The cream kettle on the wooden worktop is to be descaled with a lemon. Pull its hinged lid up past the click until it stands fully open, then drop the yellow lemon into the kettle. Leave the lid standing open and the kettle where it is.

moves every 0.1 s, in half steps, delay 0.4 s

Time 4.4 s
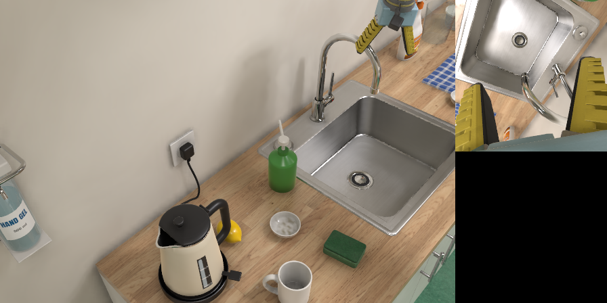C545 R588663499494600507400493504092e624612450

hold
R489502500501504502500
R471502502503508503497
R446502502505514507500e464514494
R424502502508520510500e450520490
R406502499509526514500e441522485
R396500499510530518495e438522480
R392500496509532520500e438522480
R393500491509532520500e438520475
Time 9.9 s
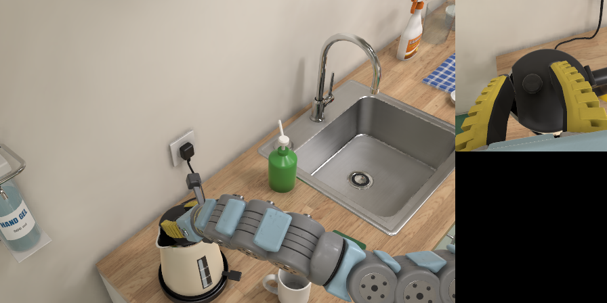C545 R461708409446564555571499570045e547676352

hold
R500500500500500500472
hold
hold
hold
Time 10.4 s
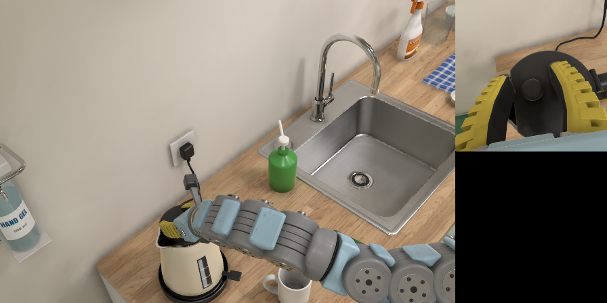C545 R460709410446564555571500570045e547676353

R500500500
hold
hold
hold
R501494502494500506500
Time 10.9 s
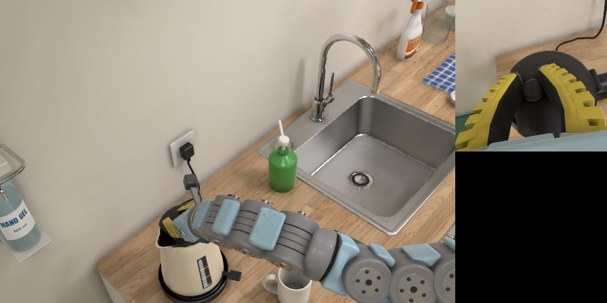C545 R460709410446564555571500570020e547676353

R503488503488500513500
R504482505481500519500
R506480506476500523500
R510478509475500526500
R510480509475500526500
R510482511475500526500
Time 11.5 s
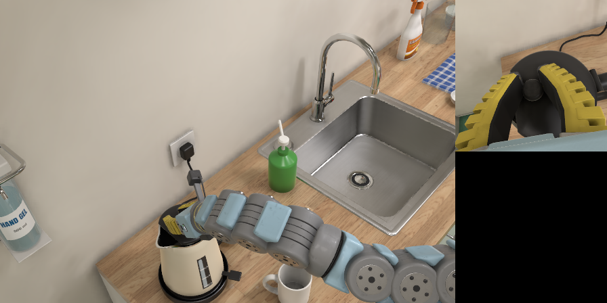C545 R460707411441564549571512570020e549675354

R513482512475502526500
R515480514475502526500
R514484514475500526500
R513488512473500526500
R515488514473500526500
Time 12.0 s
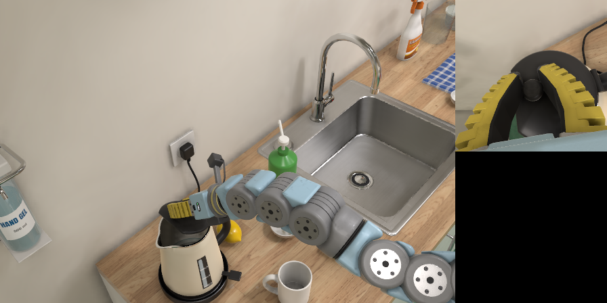C545 R463701413425557533563546562020e556673356

R515490514475500524500
R516490515475500524500e522572532
R519492519473500526500e530580536
R523488522472500529500e532564537
R522494520474500528500
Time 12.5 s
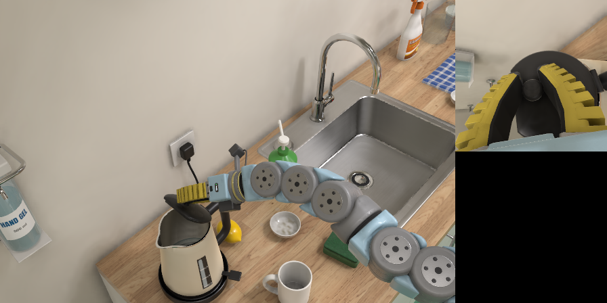C545 R467697417412543521547574547020e561675360

R515498514473500526500
R519500517475500524500
R519500517478500523500
R515500514481500519500
R510502509484498514500
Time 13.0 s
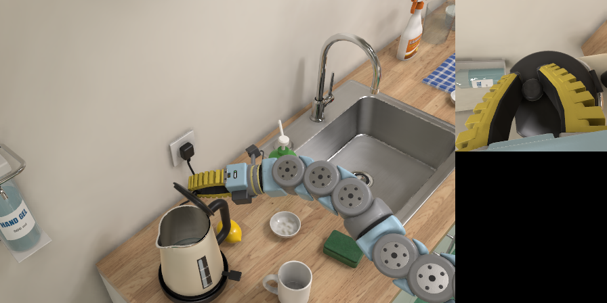C545 R472696422403523513526593525020e568689368

R506502506489498510500
R506500506492500507500
hold
hold
R501500502500500500500
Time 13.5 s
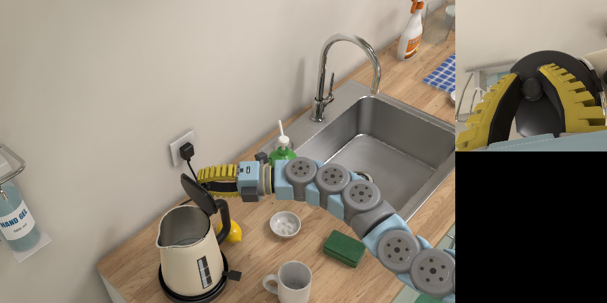C545 R475696425401508510509599509019e572693372

hold
hold
R503500501500500500525
hold
hold
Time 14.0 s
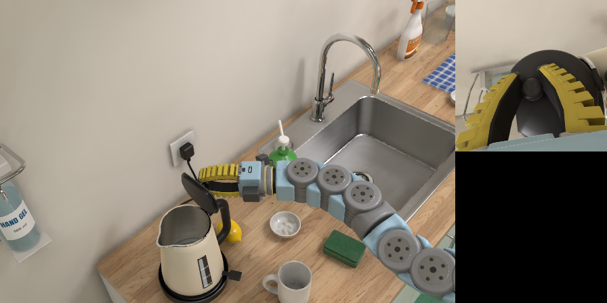C545 R475696426401506510507599507019e572693372

hold
hold
hold
R511500500
R525500498502500499500
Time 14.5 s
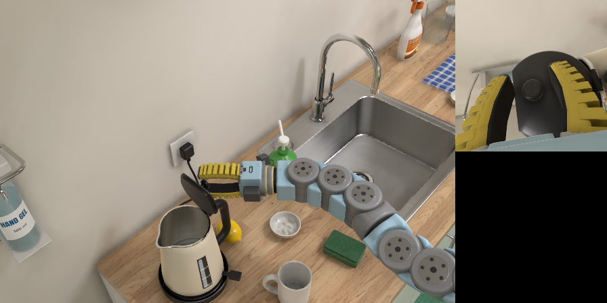C545 R476696426401506510507599507045e573693372

R539500497505500496500
R547502496509498495503
R547508496516496490500
R547514500522494486500
R539522503528492484500
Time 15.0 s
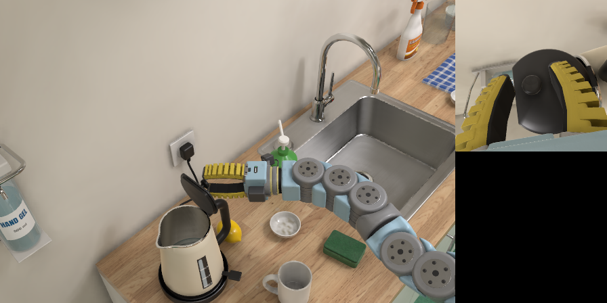C545 R481696426401507510508599509045e574694370

R535530509530492483506
R529536509532490482500
R525538510532490482500
R522542513530488483500
R518544515529488481505
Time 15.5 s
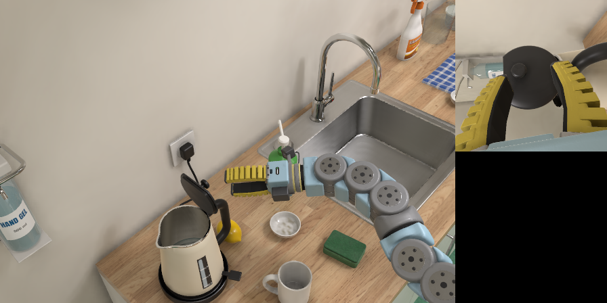C545 R493700426402518508520593531055e580697370

R516544515529488481500
R513542512530486483503
R512544515530484483500
R510546516530484483503
R507546514527484482500
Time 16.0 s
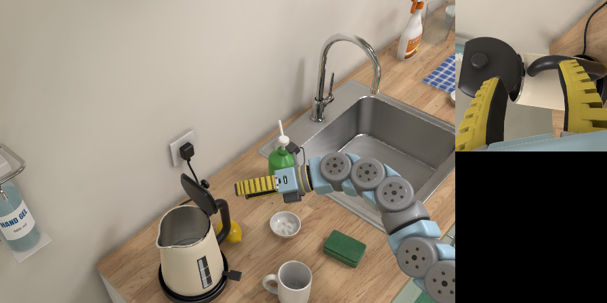C545 R499712430406533505529576558061e586703377

R506548511526484482500
R505546513528482484500
R503546514528480484506
R500542517526480484500
R500546513526480482500
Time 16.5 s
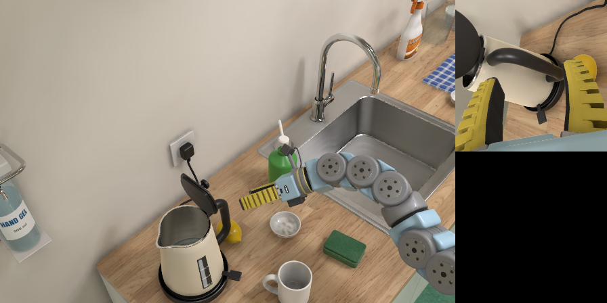C545 R501725434412547501529552581069e590706386

R500548511526478482500
R494544513526478484506
R492544513524478485500
R491546505522476486503
R487538507521478486500
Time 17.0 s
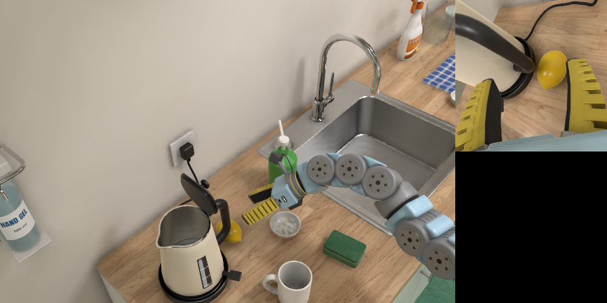C545 R501738437420560498516525595075e590706396

R487532505519482487500
R490522501514486491500
R496516501508492493500
R497508503503496497500
hold
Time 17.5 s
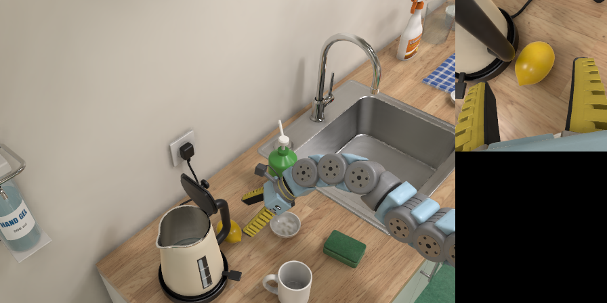C545 R498749440429570496497504600085e585704403

R500498500
hold
hold
hold
R487512500
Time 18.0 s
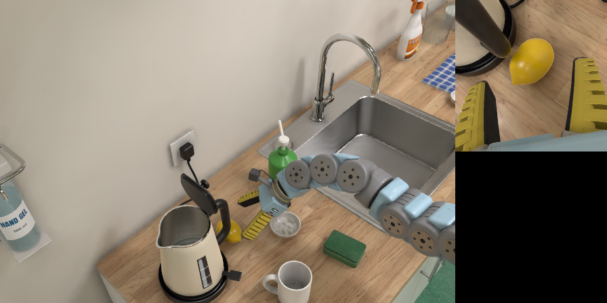C545 R497751440431572495493500600085e584703404

R474526499
R463534498
R462544494
R464540496
R471528497
R483520500
